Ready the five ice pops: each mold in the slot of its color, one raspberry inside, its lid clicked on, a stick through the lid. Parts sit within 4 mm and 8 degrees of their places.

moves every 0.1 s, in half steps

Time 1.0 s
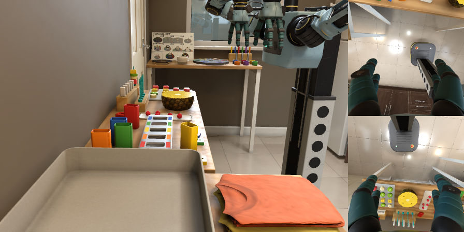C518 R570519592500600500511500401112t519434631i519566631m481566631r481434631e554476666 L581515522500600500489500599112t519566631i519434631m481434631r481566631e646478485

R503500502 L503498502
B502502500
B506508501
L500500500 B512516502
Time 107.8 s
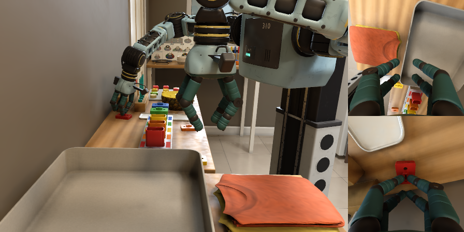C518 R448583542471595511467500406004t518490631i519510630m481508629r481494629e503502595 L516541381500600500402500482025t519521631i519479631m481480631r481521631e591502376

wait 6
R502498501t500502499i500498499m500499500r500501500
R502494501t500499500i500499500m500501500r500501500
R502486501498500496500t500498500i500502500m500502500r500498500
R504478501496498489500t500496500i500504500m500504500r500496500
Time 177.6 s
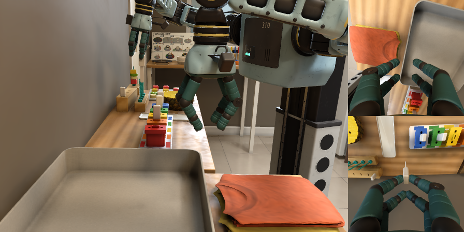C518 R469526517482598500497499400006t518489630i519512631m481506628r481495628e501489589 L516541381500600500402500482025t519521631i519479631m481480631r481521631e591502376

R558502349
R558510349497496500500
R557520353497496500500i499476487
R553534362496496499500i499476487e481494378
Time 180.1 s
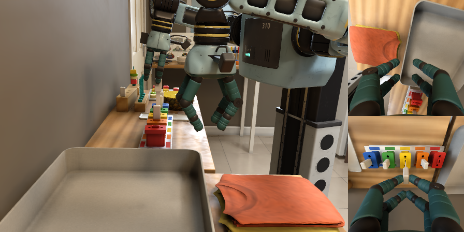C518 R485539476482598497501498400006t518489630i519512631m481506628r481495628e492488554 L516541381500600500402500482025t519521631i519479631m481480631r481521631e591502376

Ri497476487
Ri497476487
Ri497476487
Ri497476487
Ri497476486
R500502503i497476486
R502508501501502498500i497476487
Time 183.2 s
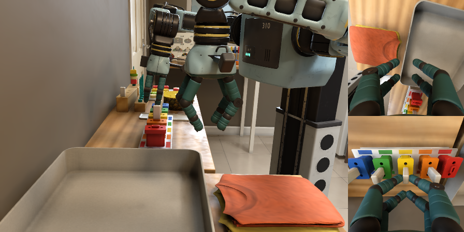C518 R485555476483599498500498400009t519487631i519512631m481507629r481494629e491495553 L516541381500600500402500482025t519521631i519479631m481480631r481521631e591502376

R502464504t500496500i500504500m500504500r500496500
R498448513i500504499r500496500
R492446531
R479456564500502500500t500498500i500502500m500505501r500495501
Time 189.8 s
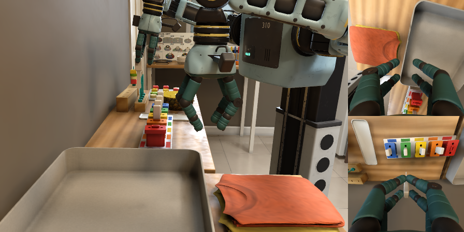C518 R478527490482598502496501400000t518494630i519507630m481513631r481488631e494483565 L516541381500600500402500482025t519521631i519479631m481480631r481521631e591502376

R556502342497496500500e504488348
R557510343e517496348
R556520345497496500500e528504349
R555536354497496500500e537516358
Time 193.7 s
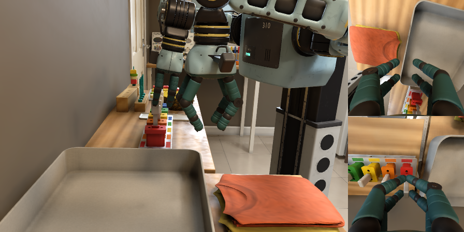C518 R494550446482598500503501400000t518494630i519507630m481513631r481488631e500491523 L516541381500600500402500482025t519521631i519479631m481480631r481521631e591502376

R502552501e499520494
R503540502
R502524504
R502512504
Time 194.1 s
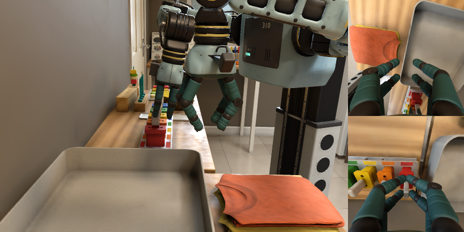C518 R494556446482598500503501400000t518494630i519507630m481513631r481488631e500494522 L516541381500600500402500482025t519521631i519479631m481480631r481521631e591502376

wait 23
Ri500497499
hold
hold
hold
hold
hold
hold
hold
hold
hold
R500498503t501500500i500498499m500497499r500503499
R502496504t500489502i500509501m500506501r500493501
Rt500476502i500524502m500519501r500480501
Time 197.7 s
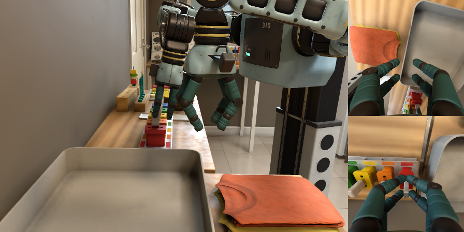C518 R494557446482598500503501400001t519491631i519509630m481514631r481487631e500494522 L516541381500600500402500482025t519521631i519479631m481480631r481521631e591502376

R503492502t500471500i500529500m500524500r500475500
R503476502t500479499i500523500
R508456503
R524432511
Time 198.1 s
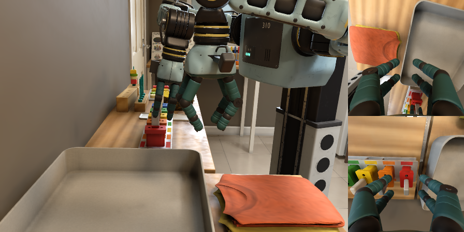C518 R494553446482598500503500400057t519463631i519536632m481536631r481464631e500493523 L516541381500600500402500482025t519521631i519479631m481480631r481521631e591502376

R546414519
R565402526r500499500e508446513
R574400531
R571414528
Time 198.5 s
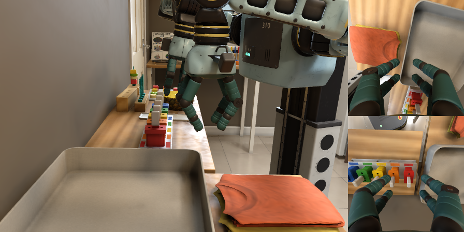C518 R503539449482598499503500400060t519462631i519538632m481538631r481462631e500485525 L516541381500600500402500482025t519521631i519479631m481480631r481521631e591502376

R559436524
R538462516
hold
hold
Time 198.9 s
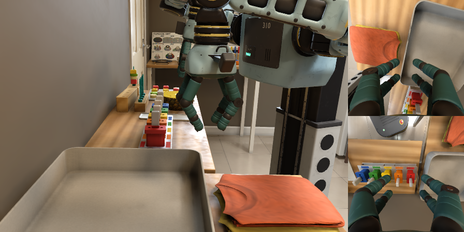C518 R510531451482598500503500400060t519462631i519538632m481538631r481462631e502481526 L516540381500600500402500482025t519521631i519479631m481480631r481521631e591502376

R504498505
R502498504
hold
hold
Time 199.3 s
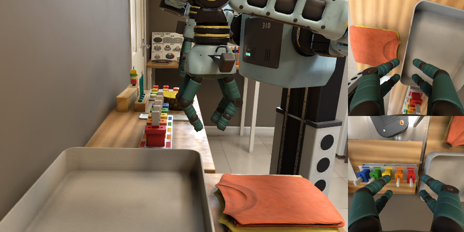C518 R510530452482598500503501400060t519462631i519538632m481538631r481462631e502481526 L516541381500600500402500482025t519521631i519479631m481480631r481521631e591502376

hold
hold
hold
hold
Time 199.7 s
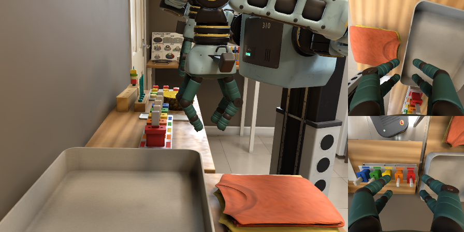C518 R510530452482598500503501400060t519462631i519538632m481538631r481462631e502481526 L516541381500600500402500482025t519521631i519479631m481480631r481521631e591502376

done
